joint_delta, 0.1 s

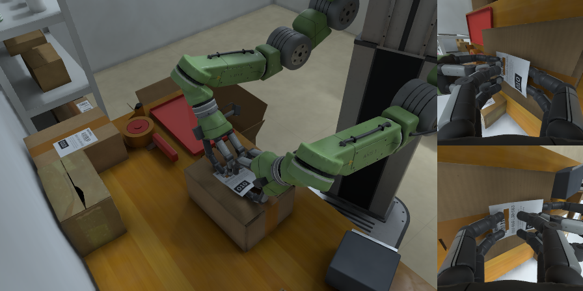R joints 19 -16 71 49 80 -133 -39, 504 -211 886, 12 49 -86, 19 84 51, 21, tips 18 -17 146, 18 20 146, -18 19 147, -18 -18 146. L joints -20 15 40 45 82 -112 -42, 518 -148 901, -16 -70 -70, 16 68 -71, 43, tips 19 35 145, 18 -23 146, -18 -24 146, -18 35 146. Torso joints 708. Base. Camera 975 174 1536, -54 -48 -69, -61 79 -7

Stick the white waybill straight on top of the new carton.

R500500493501495505495512t500488504i500500500m500500500r500491502 L523494509498514473500474t500486499i500517495m500516495r500480497 B500500500
